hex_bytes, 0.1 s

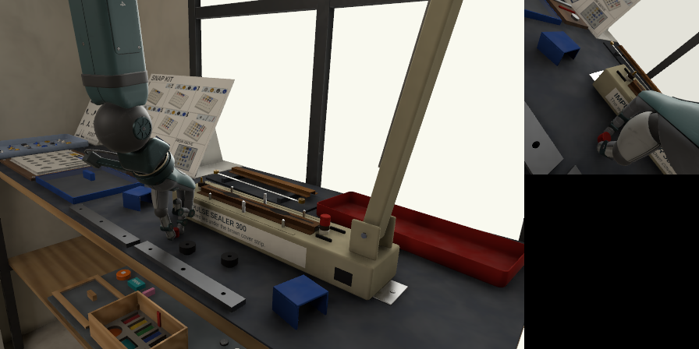R -149 295 627, 0 100 0, 48 0 88, 3, tips 15 34 124, 16 59 126, 6 45 63. Base. Camera 310, 1 28 96, 100 -3 0

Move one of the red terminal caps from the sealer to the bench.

800800800800800800F8C7FA7D28077FA82D807800800800800800800
